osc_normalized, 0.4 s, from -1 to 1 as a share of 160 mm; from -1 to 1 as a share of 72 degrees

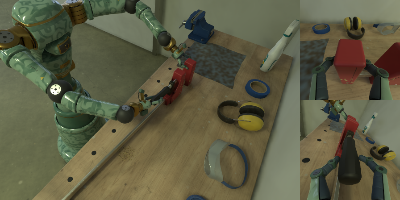R 577 63 986, 22 95 -23, 88 -10 46, 32, tips 0 -23 96, 0 20 96. L 603 309 1000, 90 -10 -43, -11 -99 -1, 31, tips 0 20 95, 0 -22 96. Camera 820 -404 1614, -32 54 -78, 83 55 4

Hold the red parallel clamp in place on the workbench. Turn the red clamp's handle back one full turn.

[-0.003, 0.003, 0.003, -0.002, 0.010, 0.000, 0.73, 0.000, 0.203, -0.117, 0.000, -0.262, -0.208, 0.000, 0.000, 0.000, 0.000, 0.000, 0.000, 0.61, 0.000, 0.000, 0.000, 0.000, 0.000, 0.000]
